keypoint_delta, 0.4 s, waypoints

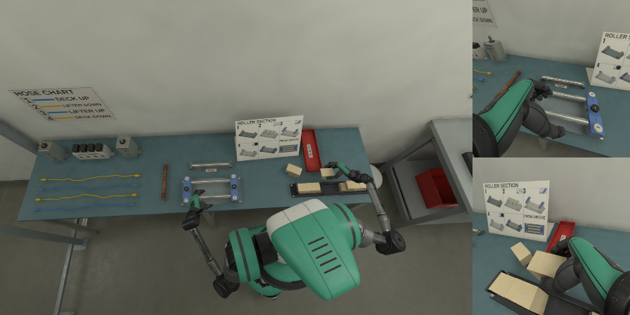R 554 1359 515, -64 76 -7, -9 1 100, 45, tips 15 16 124, 22 75 125, 4 76 126, -13 75 121, -27 73 109. L -152 1319 346, 51 79 33, 55 -1 -84, 76, tips 15 -1 125, 21 -92 126, 4 -93 125, -12 -93 122, -28 -94 107. Base. Camera 1511, 1 91 41, 100 -1 0

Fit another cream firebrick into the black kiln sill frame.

R499499499499500516502500486t502526494i499486497m500493499r500497499l500499500 L499500499503500497498500505t500500500i500500500m500500500r500500500l500500500 B498472500
